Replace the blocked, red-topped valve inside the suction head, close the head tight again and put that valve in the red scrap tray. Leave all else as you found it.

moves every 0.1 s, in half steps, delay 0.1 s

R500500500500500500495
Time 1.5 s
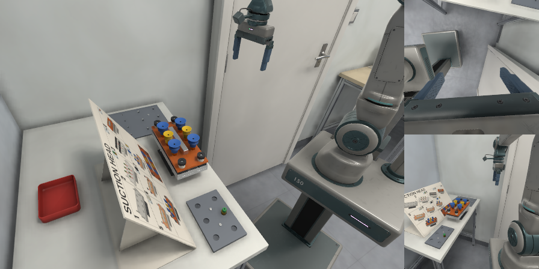C539 R549579444500600501431499572110e619508392

R498502489500508500500
R497508474502522499489
R494512450502538499500
R491514429500554500489
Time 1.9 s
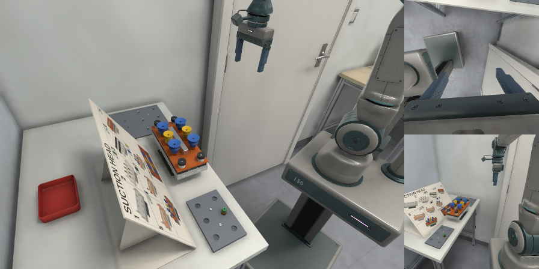C539 R549580441500600501439499579094e620508391

R493514416500562500500
R498514413500564500489
R501516414500564500500
R505516416498566501489
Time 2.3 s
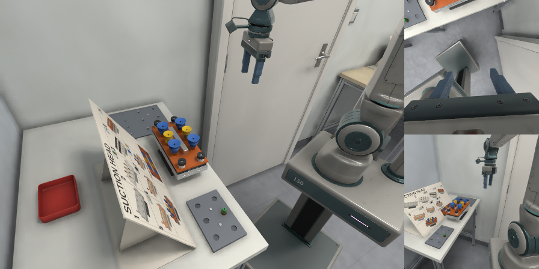C539 R548583423501600502479499598072e624507386

R509514421498566501500
R515514422500564500489
R519514424500564500500
R521516425498564501495
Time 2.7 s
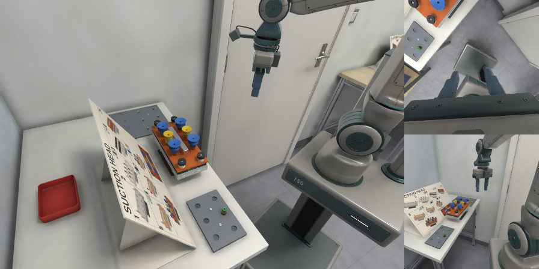C539 R550586406501600502526498596050e630507381

R521514437498558501500e525504472
R518510452499544498500
R510506473499528498500
R504502491
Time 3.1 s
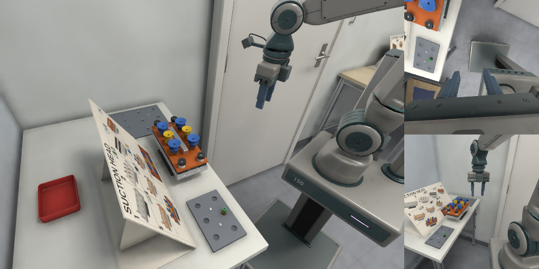C539 R554589394501600501560499580045e636508376

R502500499
hold
hold
B500500498
B500500493
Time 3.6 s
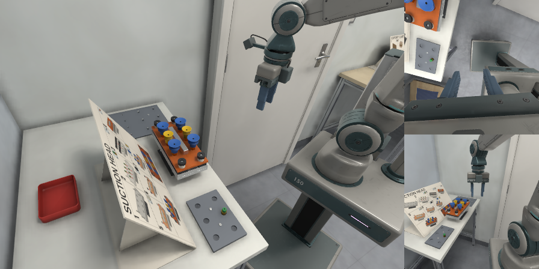C539 R554589394501600501562499579045e637508376

B500500485
B500500477
B500500469
B500500463
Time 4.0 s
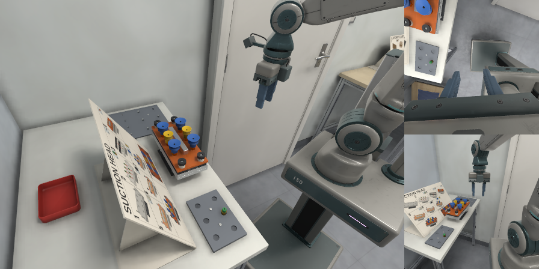C539 R554589397501600500564499576045e636508376

B500500456
B500500450
R499500503 B500500444
B500500439
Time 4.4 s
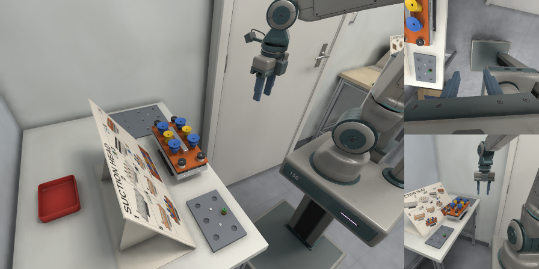C539 R555589407501600500573499568045e634508376

B500500434
B500500429
B500500425
B500500421
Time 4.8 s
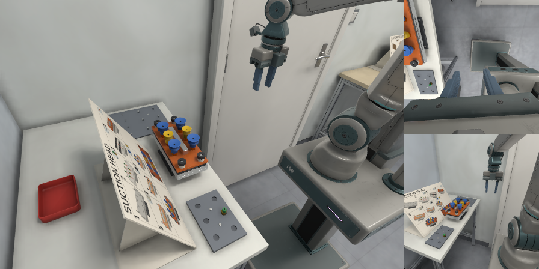C539 R559589423501600500585499553045e630508378

B500500418
B500500415
B500500413
B500500412
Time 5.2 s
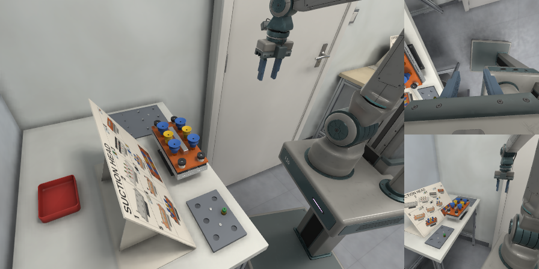C539 R568589441501600500595499532045e626508381

B500500412
B500500412
B500500412
B500500414
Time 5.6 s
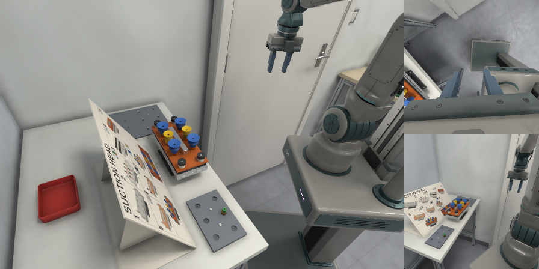C539 R582589458501600500600499507045e623508384

B500500416
B500500419
B500500422
B500500427
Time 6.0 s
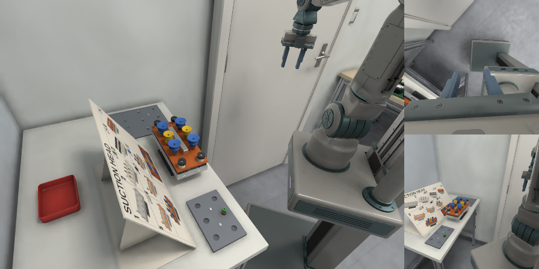C539 R599589470501600499598499482045e621508389

B500500431
B500500436
B500500441
B500500448
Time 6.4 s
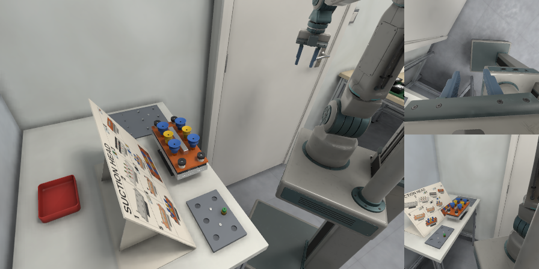C539 R615589477501600499593499462045e620508393

B500500454
B500500461
B500500468
R499500498 B500500475
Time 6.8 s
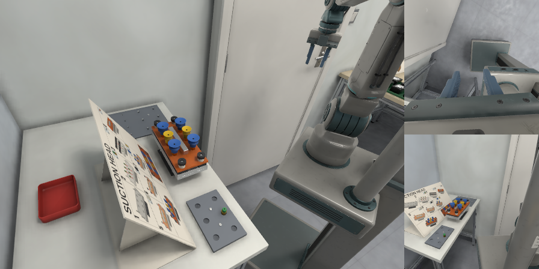C539 R627589480501600499587499450045e620508395

B500500482
B500500489
R498500501 B501500496
B509500500
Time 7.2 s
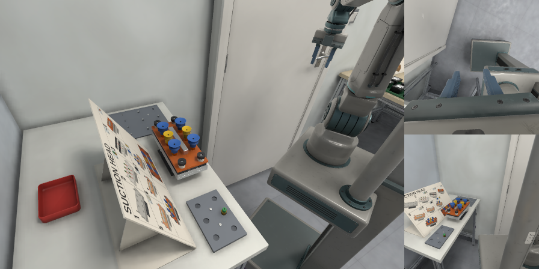C539 R631589480501600499583499445045e620508396

B521500501
B534500500
B545500500
B554500500
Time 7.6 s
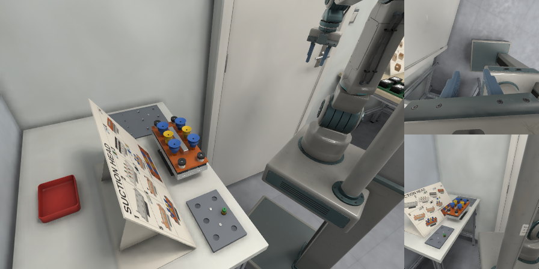C539 R626589485500600499583499445045e614508402

B561500500
B565500500
B565500499
B563500499
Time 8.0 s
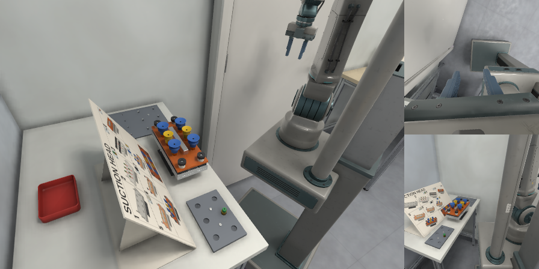C539 R607589502500600499583499445045e596508418

B558500499
B550500500
B539500500
B527500500
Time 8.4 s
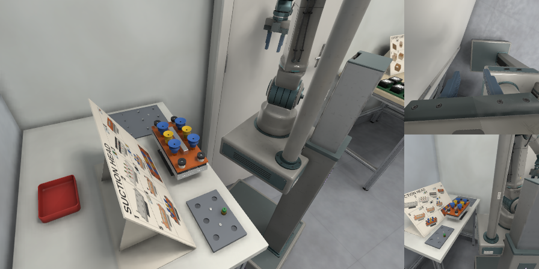C539 R589589519501600499583499445045e577508435

B514500500
B504500501
B500500505
B499500510
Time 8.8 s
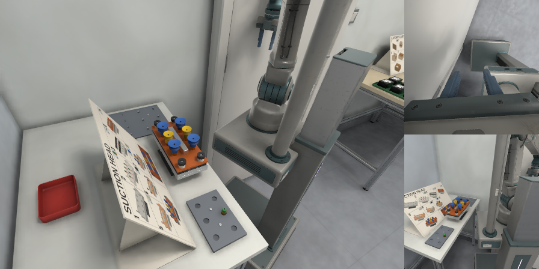C539 R583589523501600499583499445045e572508440

B500500514
B500500516
B500500515
B500500511
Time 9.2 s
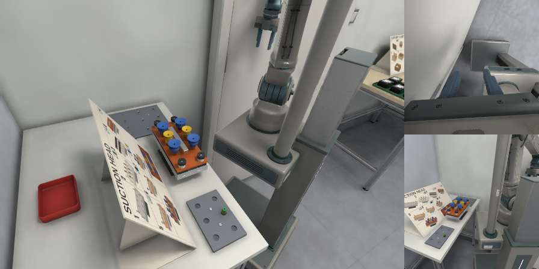C539 R581589523501600499585499447045e572508439

B500500506
hold
hold
B500500501
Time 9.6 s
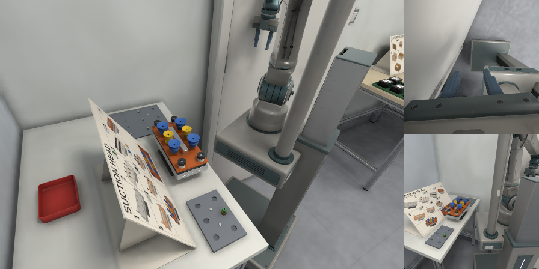C539 R579589523501600499586499449045e572508438

hold
B500500502
B500500503
B500500504
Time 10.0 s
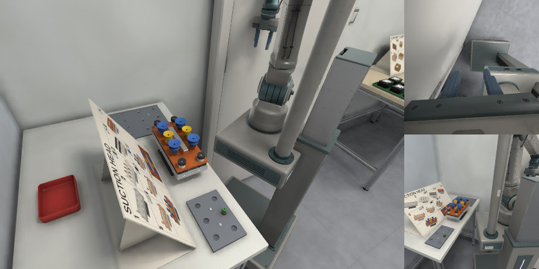C539 R579589523501600499586499450045e572508438

B500500505
B500500505
B500500506
B500500506
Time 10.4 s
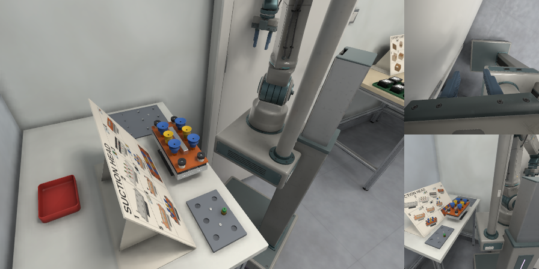C539 R578589522501600499587499451045e572508438

B500500507
B500500507
B500500507
B500500507
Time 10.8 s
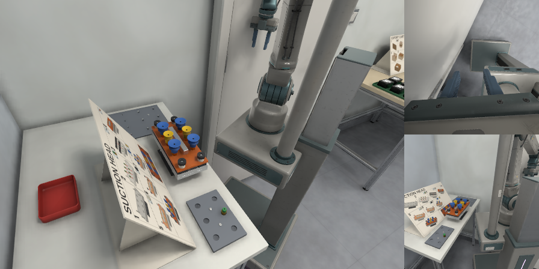C539 R576589522501600499588499452045e572508438

B500500508
B500500508
B500500509
B500500509
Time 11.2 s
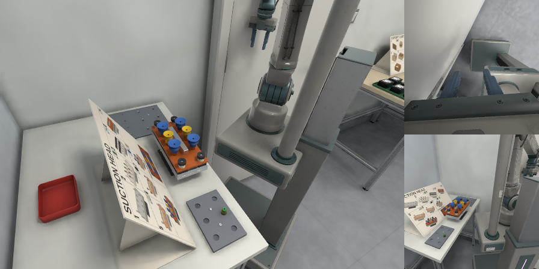C539 R574589522500600499589499454045e572508437

B500500509
B500500509
B500500509
B500500510
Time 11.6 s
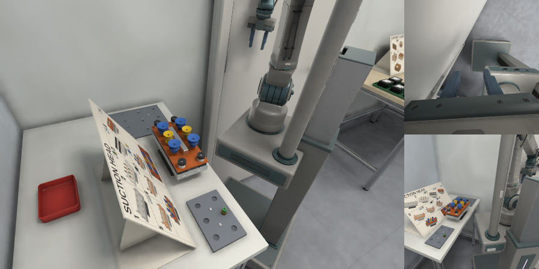C539 R572589521500600500590500456045e572508436

B500500510
B500500510
R495500503 B500500510
B501500509
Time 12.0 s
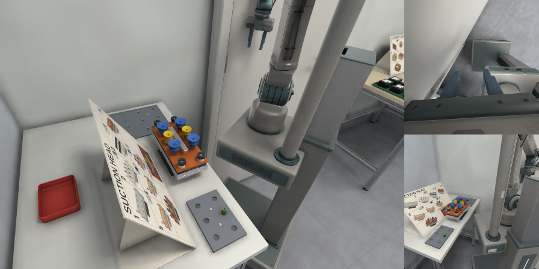C539 R571589520499600500591501459045e572508436

B501500509
B500500509
B500500509
B500500509
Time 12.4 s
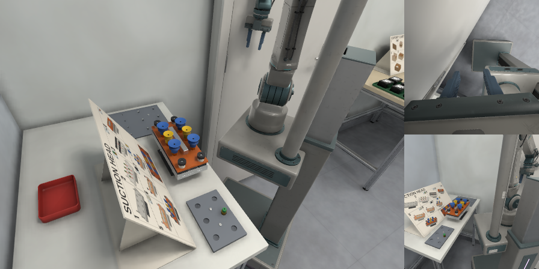C539 R569589520499600500592502461045e572508435

B500500508
B500500508
B500500508
B500500507
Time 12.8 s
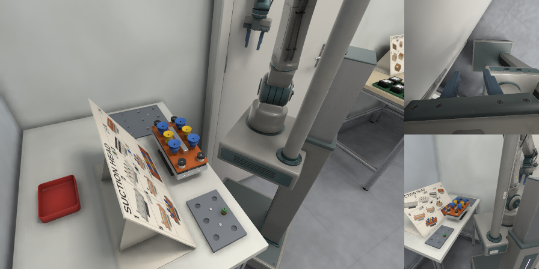C539 R567589519498600501593502463045e572508434

B500500507
B500500506
B500500506
B500500505
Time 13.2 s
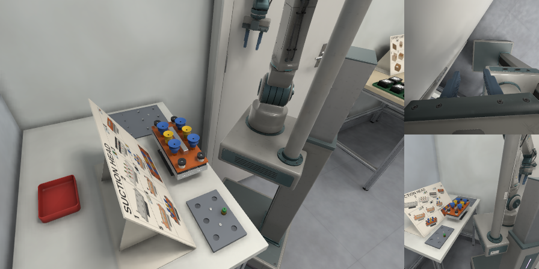C539 R566589518498600501593502464045e572508433

B500500505
B500500504
B500500503
B500500502
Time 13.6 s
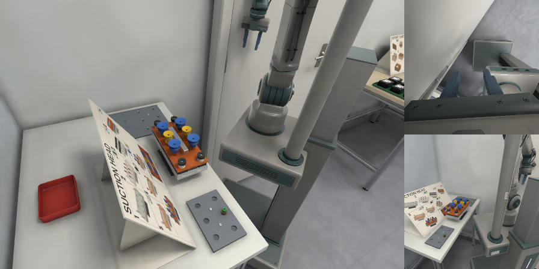C539 R565589518498600501594503466045e572508433

B500500502
hold
hold
B500500501
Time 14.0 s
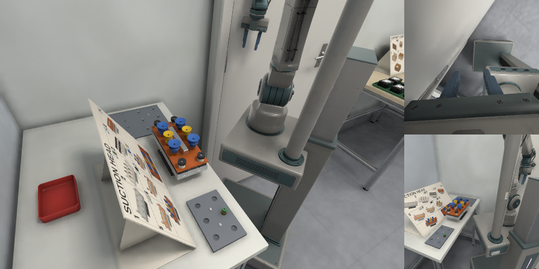C539 R564589518498600501594503466045e572508433

B500500502
B500500505
B500500508
B500500511
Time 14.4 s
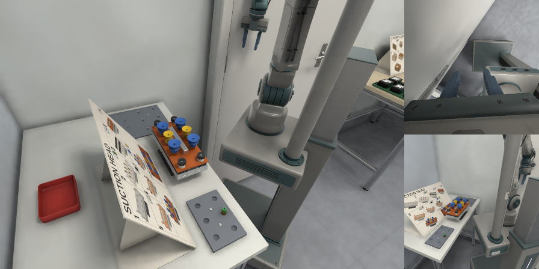C539 R564589517498600501594503467045e572508433

B500500512
B500500514
B500500515
R495502503500500500500 B500500490
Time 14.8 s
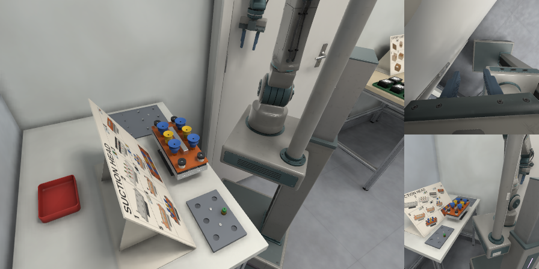C539 R561589516498600501595503470045e572508432

B499500473
R500500504 B499501471
hold
hold
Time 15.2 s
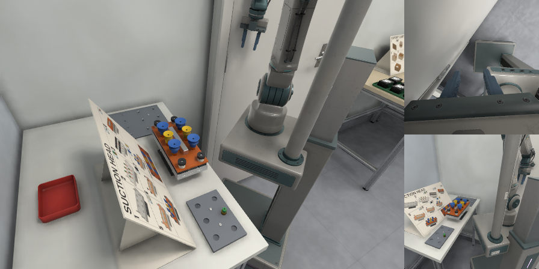C539 R564589518497600502594504467045e572508432

R497500499
hold
hold
hold
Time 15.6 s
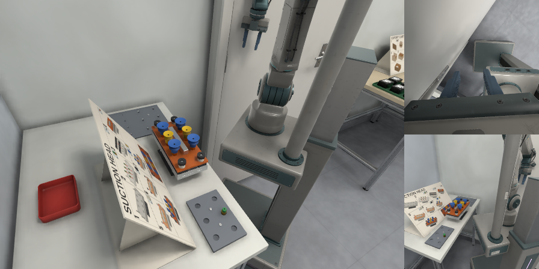C539 R564589518497600502594503466045e572508432

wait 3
R500500500500500500500 B500500500
hold
hold
R500500500
hold
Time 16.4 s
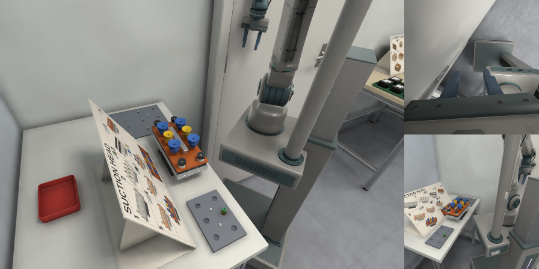C539 R564589518497600502594503466045e572508432

R499500498
R499500494
R498500485
R493500472499500498500
R484500461
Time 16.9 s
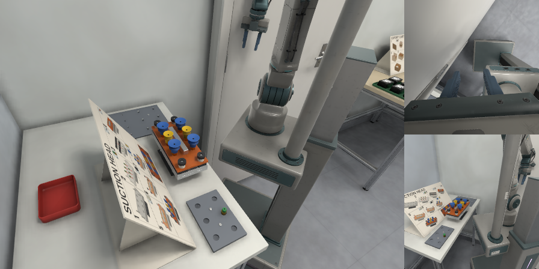C539 R564589516497600502594503466045e572509430

R475500452
R465502444499500498500
R452502438
R442502432e490520439
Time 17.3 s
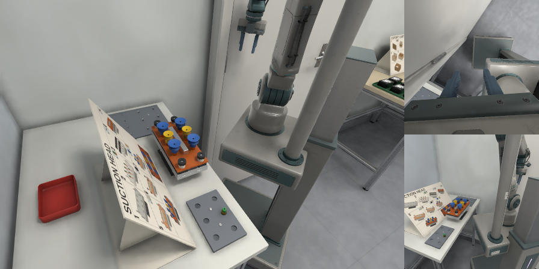C539 R558589505499600501594502466045e571511421

R430502427499500498500e490522439
R419502424e492524442
R409504419497500499500e487526443
R401504417e485526446
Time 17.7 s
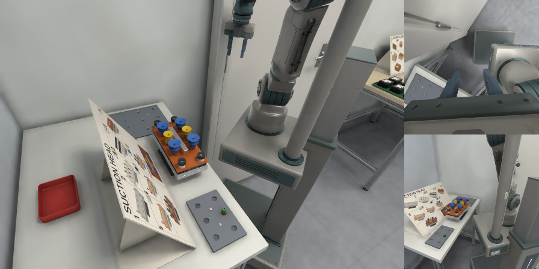C539 R542590489500600501594500466045e569515408

R397504419e486524455
R407504427e496516472
R426504444498500501500
R448502463
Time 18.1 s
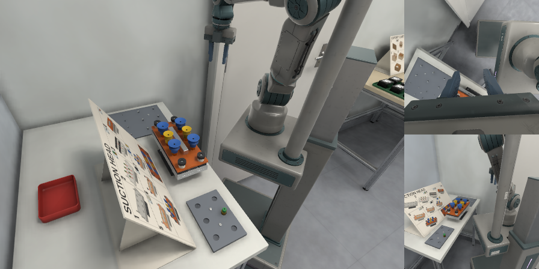C539 R522591473501600501594500466045e566520398

R474500483498500501500
hold
hold
hold
